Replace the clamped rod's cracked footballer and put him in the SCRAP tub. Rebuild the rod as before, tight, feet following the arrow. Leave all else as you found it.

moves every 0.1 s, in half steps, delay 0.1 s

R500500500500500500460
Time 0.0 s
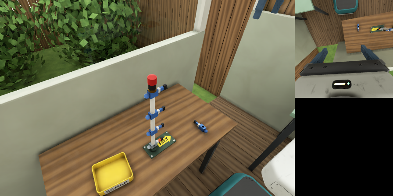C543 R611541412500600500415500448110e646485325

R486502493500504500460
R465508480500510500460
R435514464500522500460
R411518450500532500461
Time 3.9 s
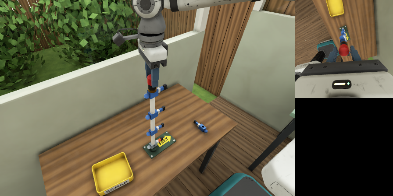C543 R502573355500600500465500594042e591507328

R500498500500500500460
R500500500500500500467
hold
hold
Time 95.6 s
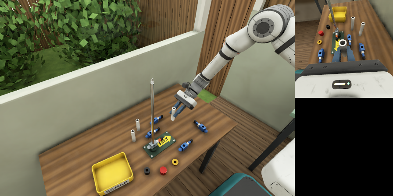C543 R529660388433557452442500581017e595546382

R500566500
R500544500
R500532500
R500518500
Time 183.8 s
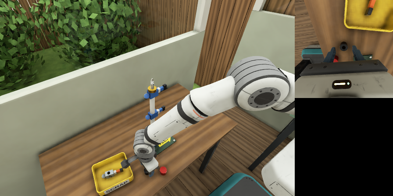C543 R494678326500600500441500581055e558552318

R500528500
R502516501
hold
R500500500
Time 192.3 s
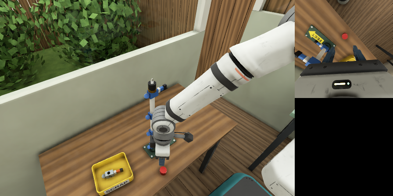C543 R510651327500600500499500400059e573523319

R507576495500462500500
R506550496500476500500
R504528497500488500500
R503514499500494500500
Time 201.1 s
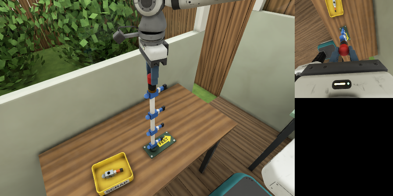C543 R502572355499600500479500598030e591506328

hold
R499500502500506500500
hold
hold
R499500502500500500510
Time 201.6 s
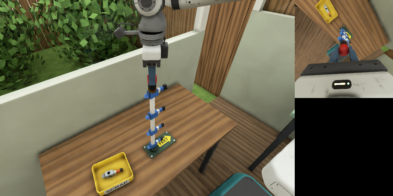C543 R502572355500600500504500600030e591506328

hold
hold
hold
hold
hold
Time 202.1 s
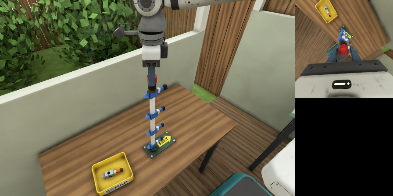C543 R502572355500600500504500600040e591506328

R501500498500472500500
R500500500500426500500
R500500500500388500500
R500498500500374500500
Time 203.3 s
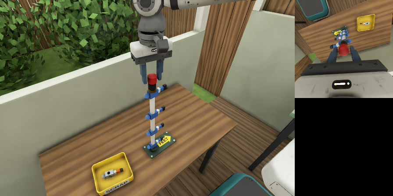C543 R502573355500600500411500454040e591507328

R500500500500372500500
R500500500500372500500
R500498500500372500500
R500498500500372500500
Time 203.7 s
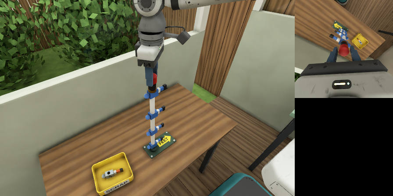C543 R502572355500600500491500400040e591506328

R500500500500372500500
R500500500500372500500
R500500500500372500500
R500500500500372500500
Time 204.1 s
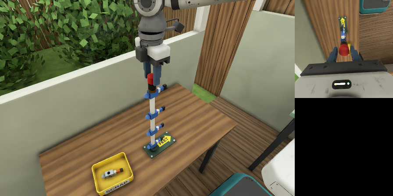C543 R502572355499600500563500422040e591506328

R500500500501372498500
R500500500500374500500
R500500500500372500500
R502500501500372500500
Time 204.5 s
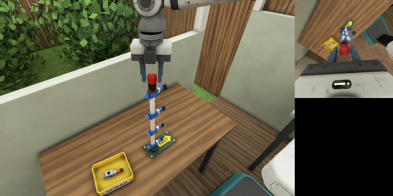C543 R502573355500600500600500499040e591507328

R500498500500372500500
R500498500500372500500
R500500500500398500460
R500500500500446500500
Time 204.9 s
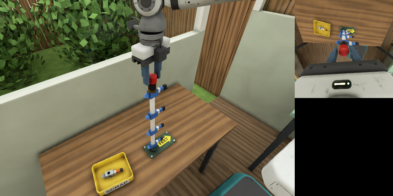C543 R502572355500600500564500577040e591507328

hold
hold
hold
hold
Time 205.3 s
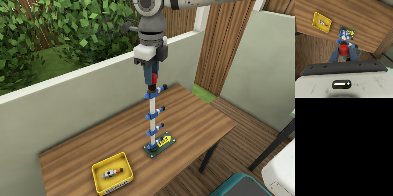C543 R502572355500600500553500585031e591507328

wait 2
R502500501500550500500
R502500501500598500500
R502500501500626500500
R500500500500626500500
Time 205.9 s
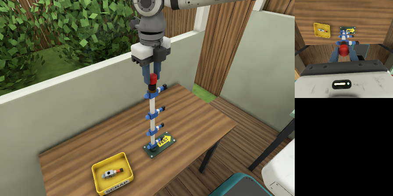C543 R502572355500600500583500555031e591507328

R500500500500628500500
R500500500500628500500
R500500500500628500500
R498500499502628501500
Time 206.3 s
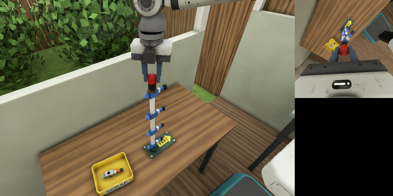C543 R502573355500600500596500471031e591507328

R498500499502628501500
R498500499500628500500
R498500499502628501500
R497500501502628501500
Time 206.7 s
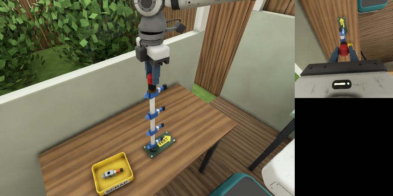C543 R502573355500600500538500407031e591507328

R497500501500628500500
R497500501502628501500
R497500501503628499500
R499500502501628498500
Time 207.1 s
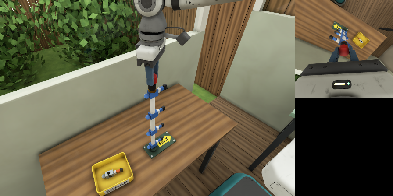C543 R502573355500600500443499418031e591506328

R499500502502628501500
R498500504503628499500
R498500504501628498500
R498500504501628498500
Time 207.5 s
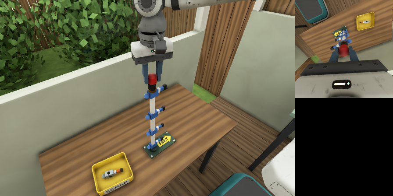C543 R502573355500600499400499493031e591507328

R501500503501628498500
R501500503501628498500
R501500503501628498500
R501500503501628498500
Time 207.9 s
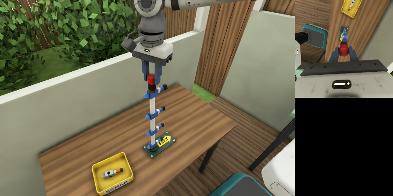C543 R502573355499600500424500564031e591506328

R501500503501628498500
R501500503501620498500
R502500501501580498500
hold
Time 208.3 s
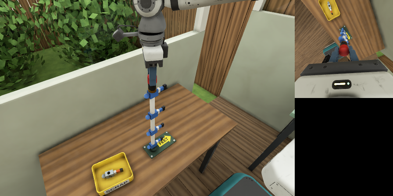C543 R502573355499600500501500600031e591507328

hold
hold
R502500501500500500510
hold
hold
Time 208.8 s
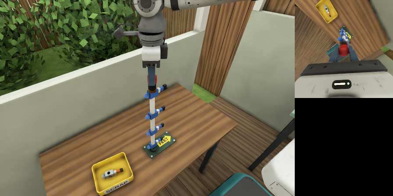C543 R502573355499600500504500600039e591506328

hold
R500500500501474498500
R500498500501426498500
R500498500500388500500
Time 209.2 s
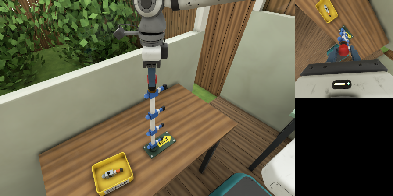C543 R502573355500600500492500600041e591507328

R500500500498374499500
R500500500498372499500
R500500500500372500500
R500500500500372500500
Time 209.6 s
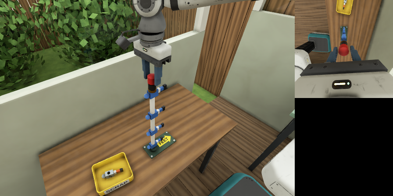C543 R502573355500600500426500567041e591507328

R501498498500372500500
R500500500498372499500
R500500500498372499500
R502500501500374500500
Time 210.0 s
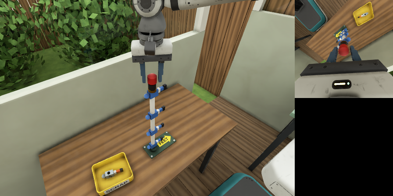C543 R502573355500600500403500474041e591507328

R500498500500374500500
R501498498500372500500
R500500500500372500500
R500500500500372500500
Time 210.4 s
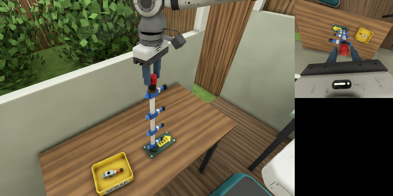C543 R502573355500600500449500414041e591507328

R500500500500372500500
R500500500498372499500
R500500500500372500500
R500498500500372500500
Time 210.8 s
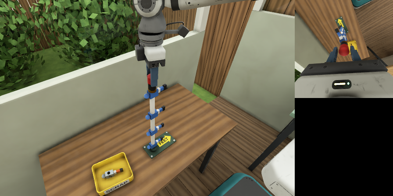C543 R502573355500600500534500406041e591507328

R501498498500372500500
R501500498500372500500
R500500500500372500500
R500500500500372500500
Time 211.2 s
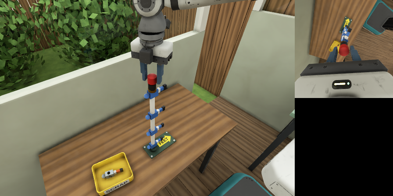C543 R502573355500600500594500467041e591507328

R500500500500372500500
R500500500500372500500
R500498500500372500500
R500498500500400500460
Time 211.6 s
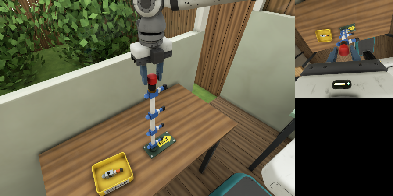C543 R502573355500600500579500561041e591507328

R500500500500446500500
hold
hold
hold
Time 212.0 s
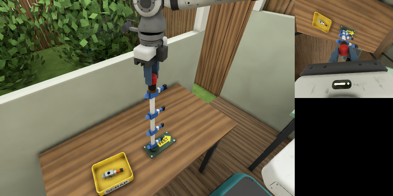C543 R502573355500600500553500585031e591507328

hold
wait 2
R502500501500550500500
R502500501500598500500
R500500500500626500500
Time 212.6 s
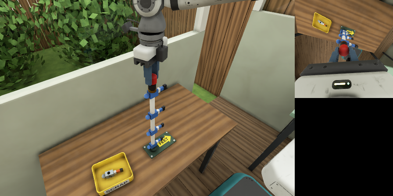C543 R502573355500600500562500579030e591507328

R500500500500626500500
R500500500502628501500
R500500500502628501500
R500500500500628500500
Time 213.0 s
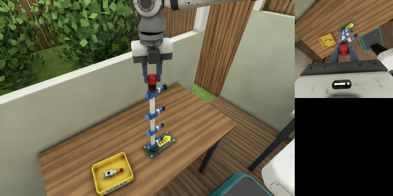C543 R502573355500600500600500492030e591507328

R500500500500628500500
R498500499502628501500
R498500499502628501500
R498500499502628501500
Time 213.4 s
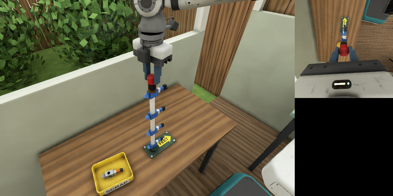C543 R502573355500600500566500425030e591507328

R497500501502628501500
R497500501502628501500
R497500501502628501500
R497500501502628501500
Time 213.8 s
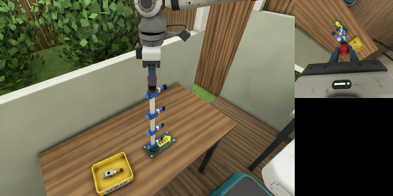C543 R502573355500600500483499401030e591507328

R499500502503628499500
R499500502501628498500
R499500502501628498500
R499500502501628498500
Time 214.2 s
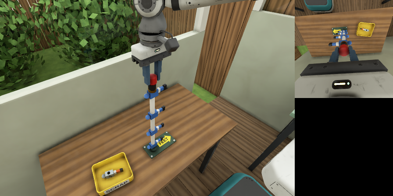C543 R502573355499600499413499450030e591506328

R499500502501628498500
R501500503501628498500
R501500503501628498500
R501500503501628498500
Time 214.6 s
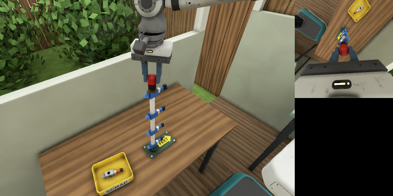C543 R502573355499600500407499536030e591506328

R501500503501628498500
R501500503501628498500
R501500503501620498500
R502500501500580500500
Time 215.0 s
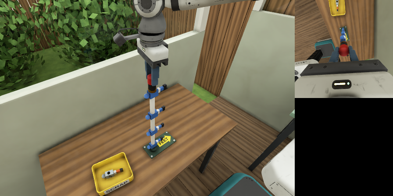C543 R502573355499600500469500595030e591506328

R502500501500534500500
hold
hold
R502500501500500500510
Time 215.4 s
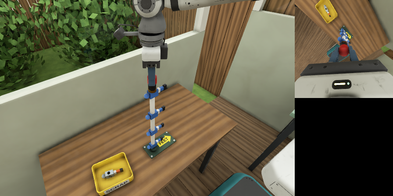C543 R502573355499600500504500600030e591506328

hold
hold
hold
R500500500500490500500
R500500500500450500500
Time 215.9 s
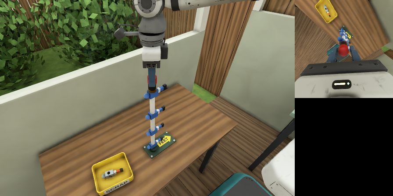C543 R502573355500600500504500600040e591506328

R500500500500406500500
R500498500500378500500
R501498498498372499500
R501498498498372499500
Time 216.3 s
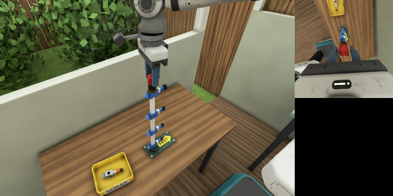C543 R502573355499600500452500588040e591506328

R500500500500372500500
R500500500500372500500
R500500500500372500500
R500500500500372500500
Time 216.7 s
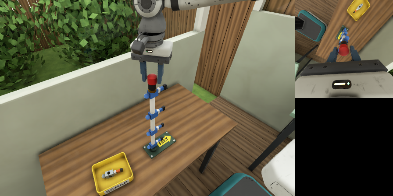C543 R502573355500600500402500518040e591506328

R500500500500372500500
R500500500500372500500
R500500500500372500500
R500500500500372500500
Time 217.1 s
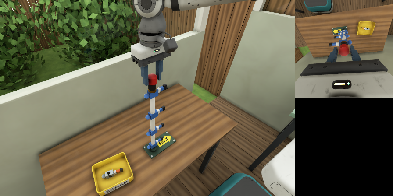C543 R502573355500600500424500435040e591506328

R500498500500372500500
R501498498501372498500
R500500500501374498500
R500500500500374500500
